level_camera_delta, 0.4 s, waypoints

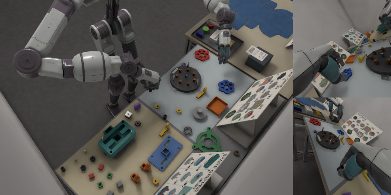R 61 1309 940, 4 100 0, 100 -4 -5, 3, tips 21 40 152, 24 73 155, 9 54 83. L 468 1279 1130, -1 88 -48, 1 48 88, 30, tips 21 -33 153, 30 -83 155, 6 -83 155. Base. Camera 2249, 2 83 56, 100 -3 0

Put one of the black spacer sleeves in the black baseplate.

R568465551501497500497t501508498i501492497m500501496 L501500500500500500501t500501500i500500500m500500500 B500500500
